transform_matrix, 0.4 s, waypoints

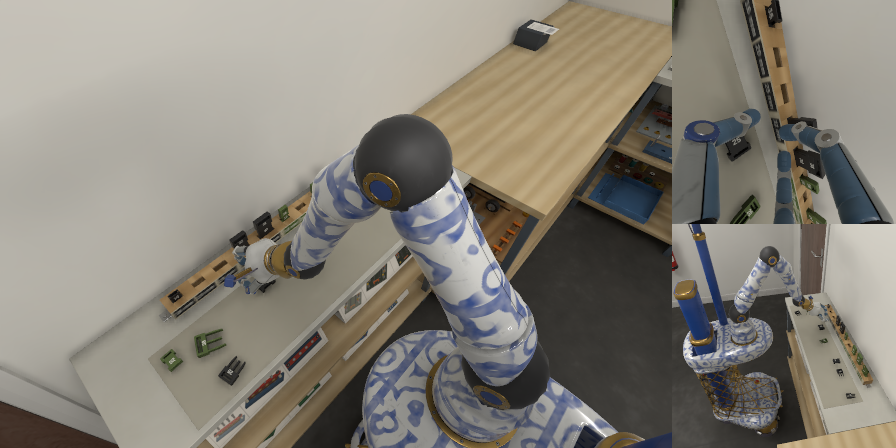R 588 94 91, 74 13 -66, 56 -66 50, 38, tips 0 -39 147, 2 1 142, -34 20 146. Base. Camera 101 283 793, 45 -45 -77, -73 -69 -2
matrix: 0.365 0.560 0.743 0.588 0.739 -0.660 0.134 0.094 0.566 0.501 -0.655 0.091; gripper: 0.038; thumb: 0.000 -0.039 0.147; index: 0.002 0.001 0.142; middle: -0.034 0.020 0.146
base: 0.000 0.000 0.000

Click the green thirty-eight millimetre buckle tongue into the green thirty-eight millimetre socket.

matrix: 0.285 0.857 0.429 0.572 0.918 -0.373 0.135 0.171 0.275 0.355 -0.893 0.077
